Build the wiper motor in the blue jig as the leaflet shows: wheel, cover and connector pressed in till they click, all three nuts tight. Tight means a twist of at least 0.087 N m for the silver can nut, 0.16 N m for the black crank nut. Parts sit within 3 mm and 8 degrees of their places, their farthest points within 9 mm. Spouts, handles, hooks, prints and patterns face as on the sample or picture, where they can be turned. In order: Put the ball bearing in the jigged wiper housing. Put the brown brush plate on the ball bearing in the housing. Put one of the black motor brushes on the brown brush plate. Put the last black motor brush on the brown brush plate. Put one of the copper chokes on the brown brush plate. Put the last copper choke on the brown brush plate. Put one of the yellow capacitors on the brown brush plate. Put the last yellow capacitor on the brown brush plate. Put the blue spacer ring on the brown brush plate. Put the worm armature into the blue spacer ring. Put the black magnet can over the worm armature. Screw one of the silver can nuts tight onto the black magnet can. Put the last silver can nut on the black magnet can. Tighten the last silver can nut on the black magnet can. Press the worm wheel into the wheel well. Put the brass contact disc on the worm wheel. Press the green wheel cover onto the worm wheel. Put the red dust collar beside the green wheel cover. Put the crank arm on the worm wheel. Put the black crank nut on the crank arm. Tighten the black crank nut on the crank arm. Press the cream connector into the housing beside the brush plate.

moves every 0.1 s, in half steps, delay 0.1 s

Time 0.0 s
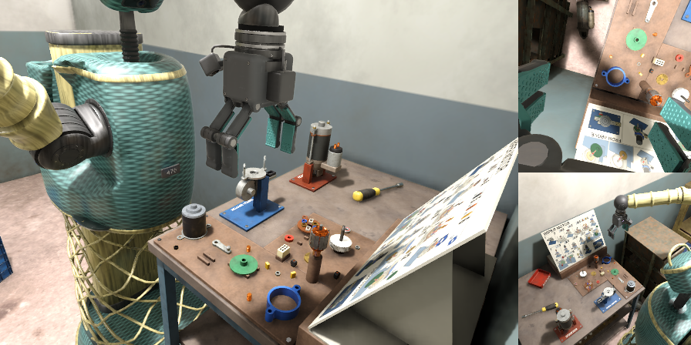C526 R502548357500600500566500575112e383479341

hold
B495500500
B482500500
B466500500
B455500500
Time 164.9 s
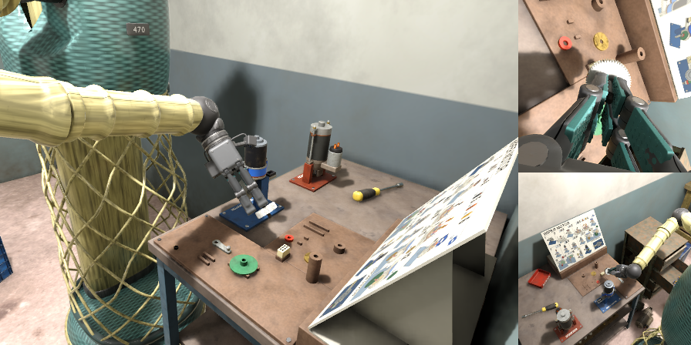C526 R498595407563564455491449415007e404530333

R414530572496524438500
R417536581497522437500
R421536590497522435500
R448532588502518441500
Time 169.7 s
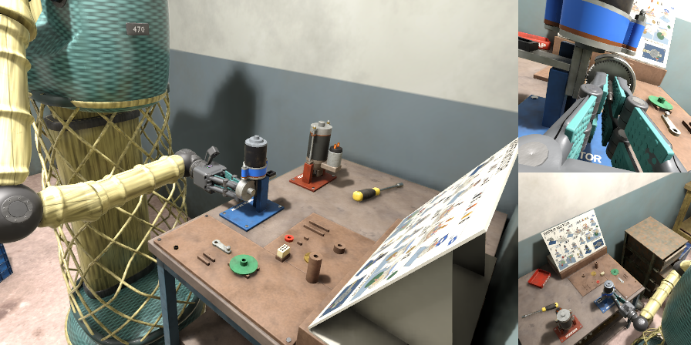C526 R493608442576501435435500424007e387591378

R503500496
R498500502
R495500503
hold
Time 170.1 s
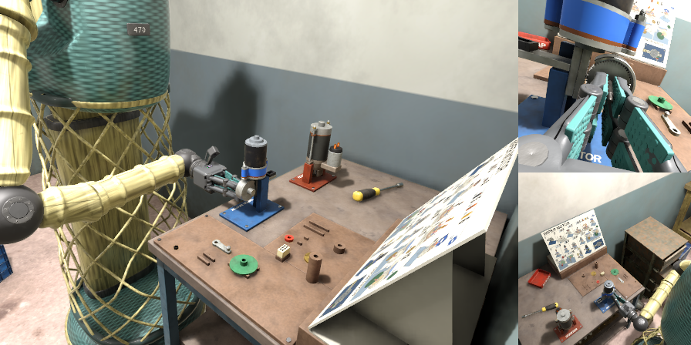C526 R493608442576501435435500424007e388591378

hold
R498500502
R500500500498500500510
R500500500498500500506
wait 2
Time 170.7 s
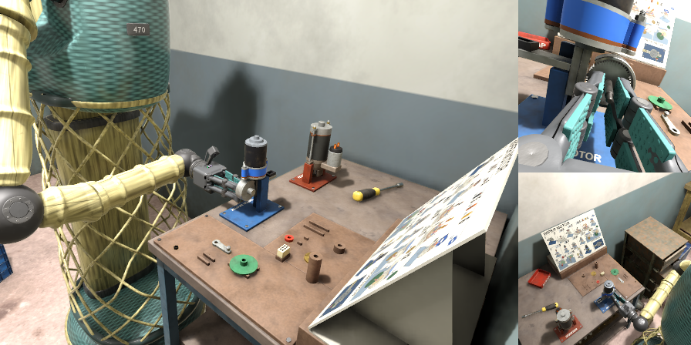C526 R493608442576501435435500424013e388591378

R498500502
R488500510e486508508
R472500523e461522526
R442500541e439532538
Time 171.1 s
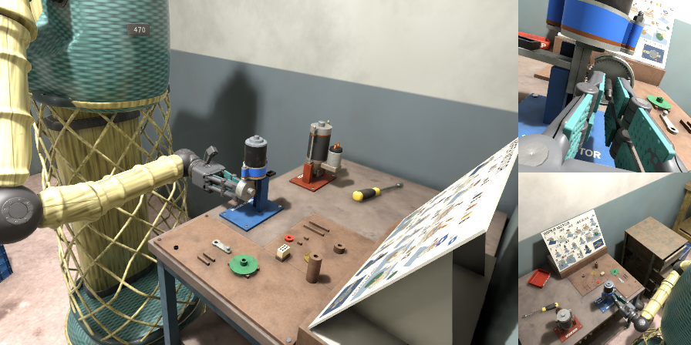C526 R490608444576501435435500424013e384593380

R418500542502500500534e425530532
R409496496510500504500e390512503
R420492437517500507500e395476451
R464488394527502519500e433446417
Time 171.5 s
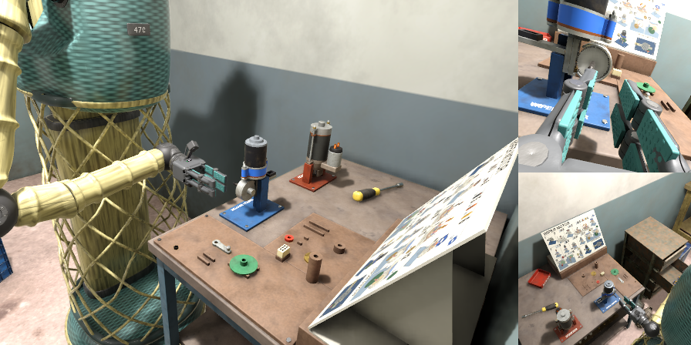C526 R473607444576508435435503424048e364595380

R517486379538504529500
R557484394541506535500
R571484417541506535500
R577484428540504537500e545472465
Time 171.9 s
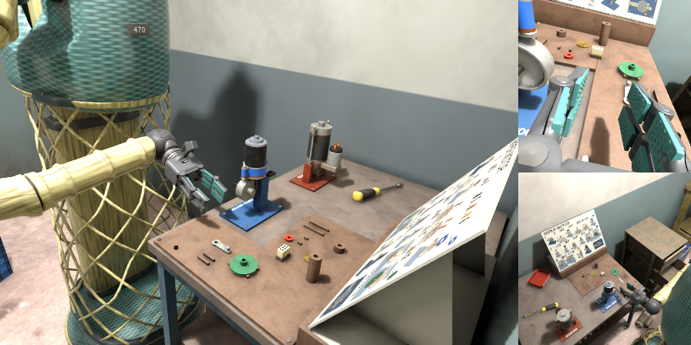C526 R483604419566547441430509429047e363584365

R581486433540504537500e556474471
R586488438540504537500e569474477
R595490441542506540500e584476484
R601492446541506542500e599478493
